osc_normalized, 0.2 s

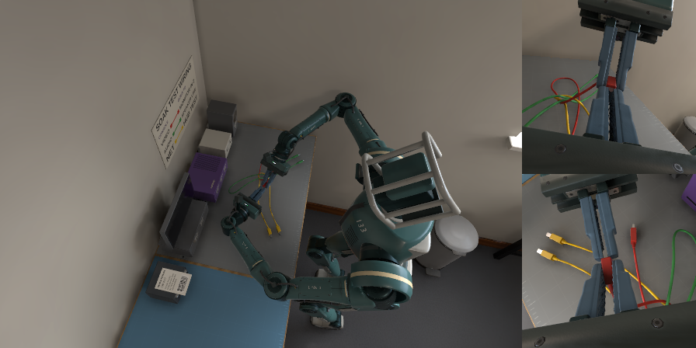R 461 -157 132, 26 57 -78, 91 -41 0, 10. L 475 -128 123, -40 -91 -6, -92 40 0, 4. Base. Camera 373 539 1271, 9 -54 -84, -98 -21 4

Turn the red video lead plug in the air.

[0.000, 0.000, 0.000, 0.000, 0.000, 0.000, 1.00, 0.000, 0.000, 0.000, 0.000, 0.000, 0.000, 1.00, 0.000, 0.000, 0.000]
